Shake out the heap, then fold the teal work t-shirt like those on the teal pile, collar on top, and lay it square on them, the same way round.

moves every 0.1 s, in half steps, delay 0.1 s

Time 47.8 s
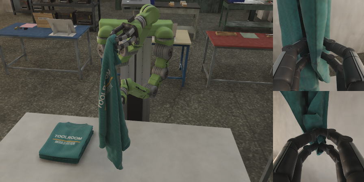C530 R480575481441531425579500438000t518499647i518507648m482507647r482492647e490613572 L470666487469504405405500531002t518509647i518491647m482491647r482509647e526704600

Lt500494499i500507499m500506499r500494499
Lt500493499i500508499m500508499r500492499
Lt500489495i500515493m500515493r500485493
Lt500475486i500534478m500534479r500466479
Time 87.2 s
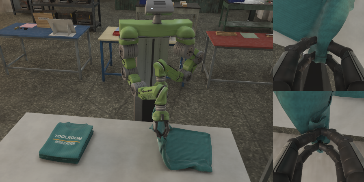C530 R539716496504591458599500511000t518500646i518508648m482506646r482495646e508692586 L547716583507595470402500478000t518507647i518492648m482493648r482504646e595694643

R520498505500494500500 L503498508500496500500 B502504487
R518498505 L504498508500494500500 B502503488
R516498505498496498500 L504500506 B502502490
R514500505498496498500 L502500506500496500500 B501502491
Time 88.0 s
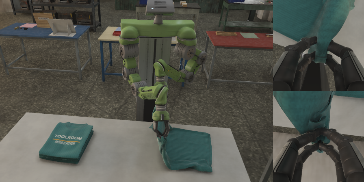C530 R539716495504591458599500511000t518500646i518508648m482506646r482495646e508691586 L547716583506595470402500479000t518507647i518492648m482493648r482504646e599694639

L500500502
hold
hold
hold
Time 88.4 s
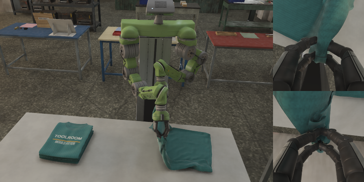C530 R539716496504591458599500510000t518500646i518508648m482506646r482495646e509691586 L547716583506595470402500479000t518507647i518492648m482493648r482504646e599694639

hold
hold
hold
hold
hold
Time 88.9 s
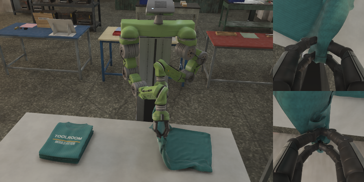C530 R539716495504591458599500510000t518500646i518508648m482506646r482495646e509691586 L547716583506595470402500479000t518507647i518492648m482493648r482504646e599694639

R482512504502502498500 L484514504502504504500
R466528505502504494500 L468528506502508508500
R456536505504506492500 L462534505504508508500
R456536505504506492500e486508506 L462536505504508508500e490530492
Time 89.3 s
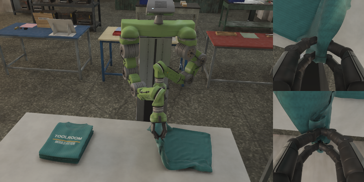C530 R535720496506591459600498508000t518500646i518508648m482506646r482495646e506693587 L543720583502596471402496483000t518507647i518492648m482493648r482504646e598697638

R458536505504506494500m500455462e486500506 L462536505504510510500e492530494
R460536507502504494500e488498508 L462536505504510510500e494530496
R462536507502504492500e486500510 L464536505504508510500e494526496
R460536507502506492500 L464536507504508510500
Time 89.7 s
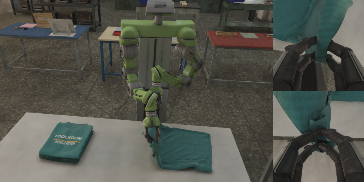C530 R526728497508592462600493504000t518500646i518508648m482506646r482495646e501695590 L535728584494596474401491489000t518506647i518492648m482493648r482504646e596703636

R460536507502506492500 L464536507504510510500
R462536505504506492500 L464536505502510510500
R462538505504506494500 L464536503502510510500
R462538503504506494500 L466538505504508510500
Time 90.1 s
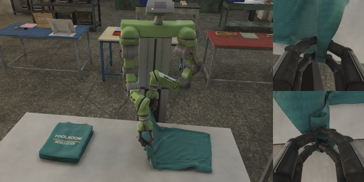C530 R518736498512593464599487500000t518500646i518508648m482506646r482495646e497698593 L527736585486596477401485495000t518506647i518492648m482493648r482504646e594709635

R462540505504506494500 L466538505506508510500
R464538505504506494500 L466538505506506508500
R464538507504506494500 L466538505506506508500
R464538505504508494500 L468540506506506508500
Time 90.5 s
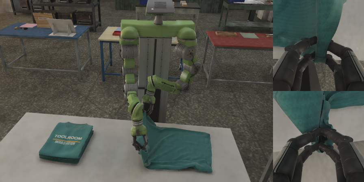C530 R510745498515593467598483495000t518500646i518508648m482506646r482495646e494701595 L519745585480596481402479499000t518506647i518492648m482493648r482504646e593713634

R464540505504508494500 L468540506506506508500
R464540505504508494500 L466540505506506508500
R464540505504508496500 L466540503506508506500
R466540505504508494500 L466540503506508506500
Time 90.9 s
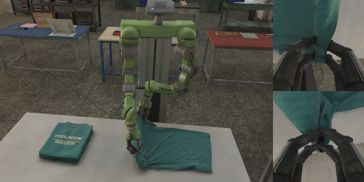C530 R503754499517594469597479489000t518500646i518508648m482506646r482495646e491703595 L511753586474596487403474502000t518506647i518492648m482493648r482504646e591716633

R464540505504506494500 L466538505506506508500
R464540507504506494500 L466538505506506508500
R464536505504508496500 L466538505506506506500
R464536505504508498500 L466538505506506504500
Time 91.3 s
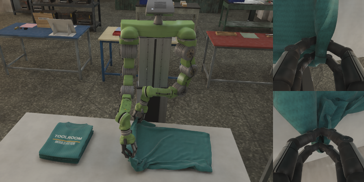C530 R495763500520594472595475483000t518500646i518508648m482506646r482495646e488705595 L504762587470595493405470506000t518506647i518492648m482493648r482504646e587718631

R462536505504506498500 L464536505508508502500
R462536505506506498500 L462536503508508500500
R462536505506508498500 L462536503508506500500
R464532505506508500500 L466532503508506500500
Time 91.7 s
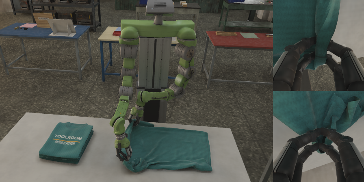C530 R487771501520595474594474478000t518500646i518508648m482506646r482495646e485706594 L496770588470595500405470509000t518506647i518492648m482493648r482504646e581719628

R478520504 L480520504
hold
R502498504 L502498504
hold
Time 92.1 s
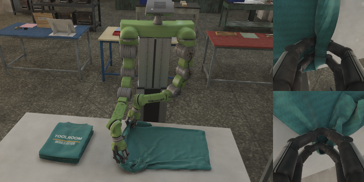C530 R482775501519595476593475474000t518500646i518508648m482506646r482495646e483707592 L492774588470595503405470510000t518506647i518492648m482493648r482503646e577719625

hold
hold
L502500500
L502500500
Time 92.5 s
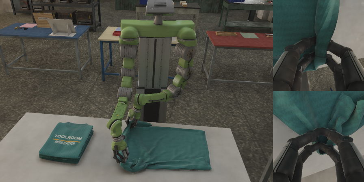C530 R483775501519595476593475474000t518500646i518508648m482506646r482495646e483707592 L492774588470595503405470510000t518506647i518492648m482493648r482503646e577719625

L502500500
hold
hold
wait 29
R500506502502500502500 L500508502
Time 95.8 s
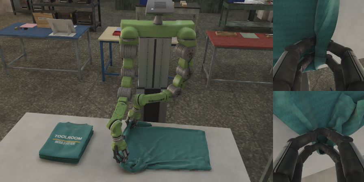C530 R483775501519595476593475474000t518500646i518508648m482506646r482495646e483707592 L492774588470595503405470510000t518506647i518492648m482493648r482503646e577719625

R498514500504500504500 L498516502
R498518498504502506500 L496520502
R498516498504502506500 L496522504
R498518502504502506500 L498522504
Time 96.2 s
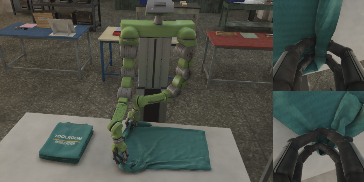C530 R482778501516596478594478473000t518500646i518508648m482506646r482495646e483706591 L491778588470595503405470510000t518506647i518492648m482493648r482503646e577719625

R496514498504500506500 L498518502
L498510502
hold
R502500504
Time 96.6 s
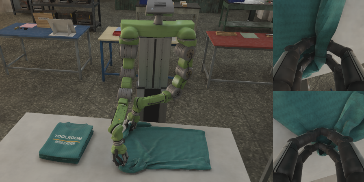C530 R481781501513597481594482473000t518500646i518508648m482506646r482495646e483706588 L490781588470595503405470510000t518506647i518492648m482493648r482503646e576719625

hold
R502498502
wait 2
R502498500
R502496500500502500500
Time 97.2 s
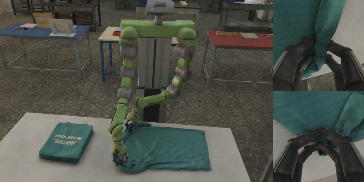C530 R481781501513597481594482473000t518500646i518508648m482506646r482495646e484706588 L490781588470595503405470510000t518506647i518492648m482493648r482503646e576719625

hold
R502498502
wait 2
Rt500526481i500457467m500462471r500538471 Lt500470479i500544465m500542466r500462470
Rt500502494i500483487m500487490r500512490 Lt500493493i500517487m500516488r500488491
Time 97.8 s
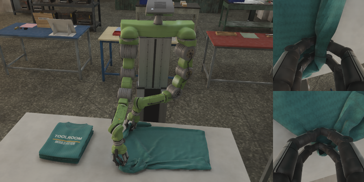C530 R481781501513597481594482472000t518500646i518508648m482506646r482495646e484706588 L490781588470595503405470510000t518506647i518492648m482493648r482504646e576719625

Rt500479500i500512497m500515499r500484499 Lt500516499i500488497m500487498r500517500
Rt500474501i500521500m500522501r500476501 Lt500521500i500479499m500480499r500525501
Rm500524501r500475502 Lt500523501i500475500m500478499r500528502
Rt500490501m500514502r500486502 Lt500510500i500486501m500486500r500515501
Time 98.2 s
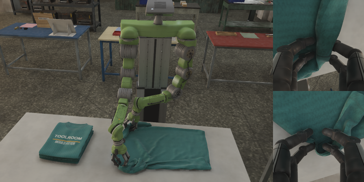C530 R481781501513597481594482472026t518478646i518520646m482521646r482479646e484706588 L490781588470595503405469510028t518523646i518480646m482480646r482520646e576719625

Ri500505500m500504500r500496500 Lt500502500i500496500m500495500r500504500
Rr500501500 Li500503500m500503500r500497500
Lt500492499i500512498m500513498r500487498
Rm500499500 Lt500486496i500521494m500521494r500479494
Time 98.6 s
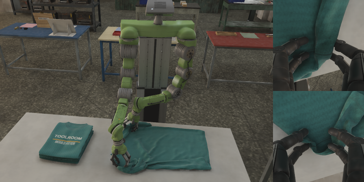C530 R481781501513597481594482472040t518472647i518528647m482529646r482471646e484706588 L490781588470595503405469510040t518528646i518473646m482473646r482528646e576719625

Lt500486496i500520494m500520494r500479494
Lt500493499i500510498m500510498r500490498
Li500500502m500501502r500500502
Lt500501502i500496503m500497503r500503503
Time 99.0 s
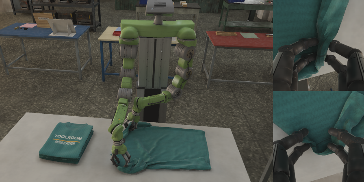C530 R481781501513597481594482472040t518472647i518528647m482528646r482472646e484706588 L490781588470595503405469510007t518515643i518492642m482491642r482509642e576719625

Li500496503m500497503r500504503
Lt500501502i500497502m500497502
Lr500502501
Li500498501
hold
Lm500499501r500501501
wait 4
R502498504
Li500499501
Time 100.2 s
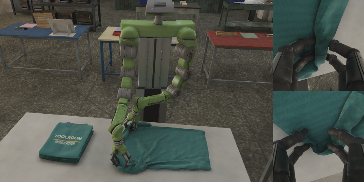C530 R481781501513597481594482472040t518472647i518528647m482528646r482472646e484706588 L490781588470595503405469510014t518516646i518486646m482486646r482514646e576719625

hold
hold
R496494502t500496500i500504500m500504500r500496500 L496494502t500501500m500499500r500501500
R492488502t500495500i500505500m500505500r500495500 L492490502t500507501i500494501m500493501r500507501
R488486504500500502500 L488486504t500515501i500485501m500483501r500516501
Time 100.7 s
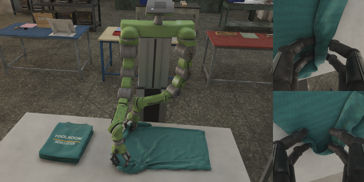C530 R481780501513597481594482472044t518470647i518530647m482530646r482470646e484706588 L490780588470595503405469510016t518517646i518485646m482486646r482515646e576719625

R488484504502500504500t500498500 L488486504t500517500i500481500m500480500r500519500
R490484502502500504500 L490486502t500512500i500485500
R492484502 L494486502i500491499
R496484502500500502500 L496486502
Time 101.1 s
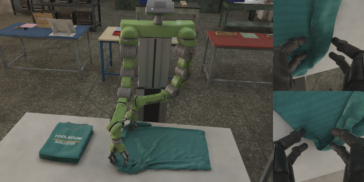C530 R478777501511598482595484472049t518467647i518533647m482533646r482467646e483705588 L487778589470595503405469510052t518534647i518467647m482467647r482533647e574719624

R500484504 L496484502
R502484504500500502500 L498482502r500501500
R502482504 L500482504
R502482502 L502482502
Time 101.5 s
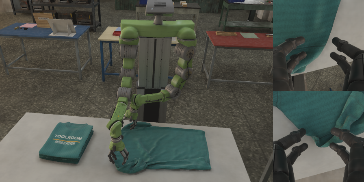C530 R477774502510598482595485472050t518467647i518533647m482533646r482467646e483705589 L486775589470595503405469510055t518535647i518464646m482465646r482535647e573718623

R502482504 L502480502
R502482504 L502482500
R502480504 L502482502
R502480504 L502482502
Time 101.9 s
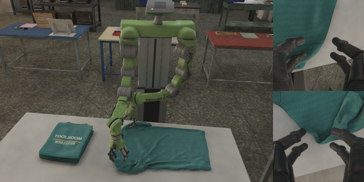C530 R477771502510598481595485472050t518467647i518533647m482533646r482467646e483705590 L486771589470595503405469510055t518535647i518464646m482465646r482535647e573718623

R502498502 L502498502
hold
hold
hold
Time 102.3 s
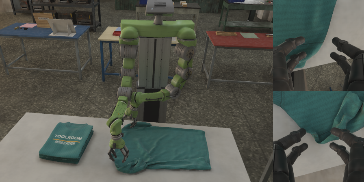C530 R477770502510598482595485472050t518467647i518533647m482533646r482467646e483704590 L486770589470595503405470510055t518535647i518464646m482465646r482535647e573718623

hold
R502496502t500501500 L508498502t500499500r500499500
R502490502t500505500i500495500m500495500r500505500 L536492497500496498500t500495500i500505500m500505500r500495500
R502482502500498502500 L568484489500492494500
R502478502502496502500t500504499i500495499m500495499r500505499 L584480483498490492500t500495500i500505500m500505500r500495500
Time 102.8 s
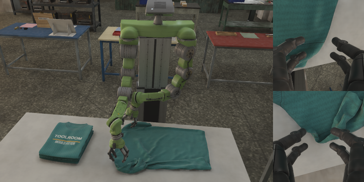C530 R477770502510598482595485472047t518469647i518532647m482532646r482468646e483704590 L489770588470595503405470509053t518534647i518465646m482466646r482534647e575718624

R504480502502494502500t500511497i500484496m500484496r500516496 L586480483498488490500t500497500i500505500m500504500r500496500
R504480502502490502500t500499500i500499500m500500501r500500501 L584480479500482490500t500493498i500509498m500509498r500491498
R502478506504484504500t500497501i500503501 L582480475502478490500t500499500i500502500m500502500r500498500
R504476510506480504500m500507502r500493502 L580480471502474488500
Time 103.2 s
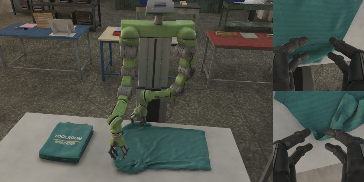C530 R478765502509598483596487476028t518477645i518521645m482521645r482479645e483703589 L507765584475597500403475500039t518527646i518472646m482472646r482527646e584718628

R506476516506478504500 L580480469502472488500i500498501
R508476518504478504500 L581480467502472488500
R508476522504478504500 L581482467502472488500
R508478522506478504500 L580484469502472488500
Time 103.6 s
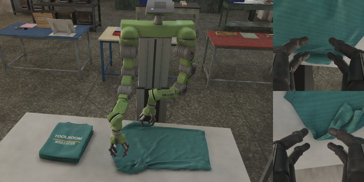C530 R479761505509599488599490491039t518472647i518527646m482528647r482472647e484701589 L524761577482598498404482480040t518528647i518472646m482472646r482527646e588717632

R508482520506478504500 L582486471502472488500
R510488520506476504500 L584490473502470488500
R510490518504474504500 L584494477502470490500
R510492516504472504500 L586496481502470492500
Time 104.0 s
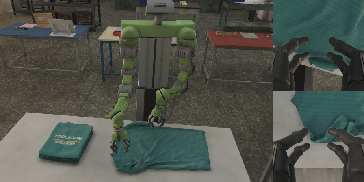C530 R480757509507599493600493507039t518472647i518527646m482528647r482472647e485700590 L541758571490599497409489460040t518528647i518472647m482472646r482527647e590715634

R512492516504472506500 L588496481502470494500
R514492516502470506500 L588498481502470494500
R514492516502470504500 L590498483502470494500
R514494514504470504500 L590498485504470494500
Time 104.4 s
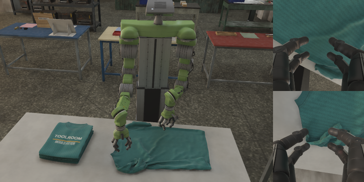C530 R482756512505600496596497528039t518472647i518527646m482528647r482472647e486699592 L559758567494600497419493441040t518528647i518472647m482472646r482527647e591714638

R512494514504470506500 L590498487504470494500
R512496514502472506500 L590498489502470494500
R510496512502472504500 L590500493502470494500
R510496510502470502500 L590500497502470494500
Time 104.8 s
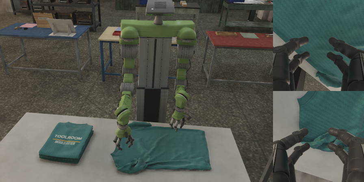C530 R485755515501600499588499548039t518472647i518527646m482528647r482472647e488698593 L578757564497600499434497425040t518528647i518472647m482472646r482527647e589713639

R508498510502470502500 L588500501502470496500
R508500508500472502500 L586502507502470496500
R508498508500472500500 L588506511500470496500
R508498508500472500500 L588508517500470498500
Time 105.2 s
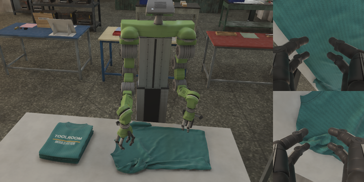C530 R487754517500600500575500566039t518472647i518527646m482528647r482472647e489697594 L597757564499600500451499413040t518528647i518472647m482472646r482527647e587712638

R506500508500472500500 L588510523500470498500
R506500506500470500500 L588512527500470498500
R504498506500470500500 L588514529500472498500
R504498504500472500500 L585514533500472498500
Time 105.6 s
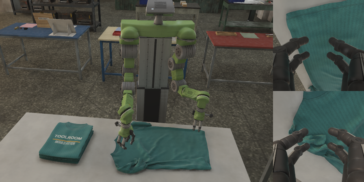C530 R488755518500600500559500580039t518472647i518527646m482528647r482472647e489697595 L615759568499600500472499404040t518528647i518472647m482472646r482527647e586713637

R504500504500474500500 L579514533500472498500
R502498502500484500500 L550510523502482498500
R500498502500494500500 L522502510
hold
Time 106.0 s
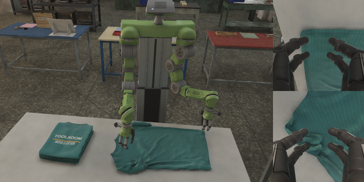C530 R489754518500600500544500590039t518472647i518527646m482528647r482472647e489696596 L630762573499600500489499401040t518528647i518472647m482472646r482527647e586713635

L500500502500500498500
L498500502
hold
hold
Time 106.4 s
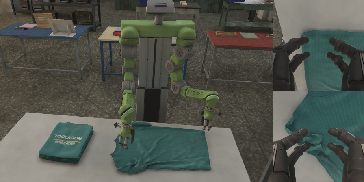C530 R489754518500600500544500590039t518472647i518527646m482528647r482472647e489696595 L630762574500600500489500401040t518528647i518472647m482472646r482527647e586713635

hold
R498500502
hold
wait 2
R506500498500514500500t500499500i500502500m500501500r500499500 L498502508
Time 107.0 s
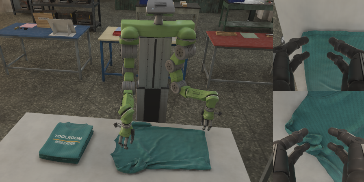C530 R489755518500600500544500590039t518472647i518527646m482528647r482472647e489696595 L630762574500600500489500401040t518528647i518472647m482472646r482527647e586713635

R512504492500530500500 L498506514
R514506490500536500500 L498510516
R514506490500536500500 L496510514
R514506492498536500500 L496510514
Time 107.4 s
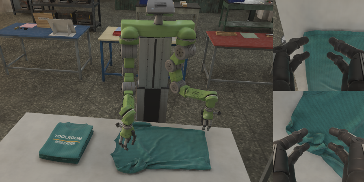C530 R491756517500600500559500581042t518471647i518529646m482529647r482471647e490697594 L630764576500600500489500401040t518528647i518472647m482472646r482527647e585714636

R512506492498536500500 L496510514
R512508494500536500500 L498512516
R512508492500536500500 L498512516
R512510492500536500500e504498490 L496512512
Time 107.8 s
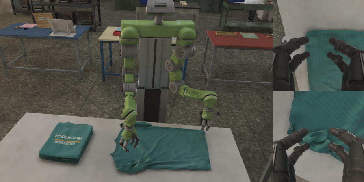C530 R493757515500600500578500562042t518471647i518529646m482529647r482471647e491698592 L630766578500600500489500401040t518528647i518472647m482472646r482527647e583714638

R512510492498536500500 L498510510
R512512494498536500500 L498510512
R512512494500536500500 L498512512
R510510494500536500500 L496512510
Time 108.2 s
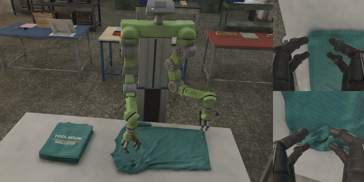C530 R496760513500600500592500539042t518471647i518529646m482529647r482471647e492699590 L629769581500600500489500401040t518528647i518472647m482472646r482527647e581714640

R510510496498536500500 L498512510
R510512496498536498500 L498512510
R510512496500536498500 L498514510
R510512494500534500500 L498514508
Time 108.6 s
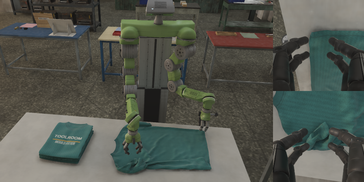C530 R499763511500600500599500513042t518471647i518529646m482529647r482471647e493700589 L629771582500600500489500401040t518528647i518472647m482472646r482527647e580715642

R510514496500534500500 L498514508
R510516496498536500500 L498514508
R508516496498536500500 L498514506
R508516496500536500500 L498514506
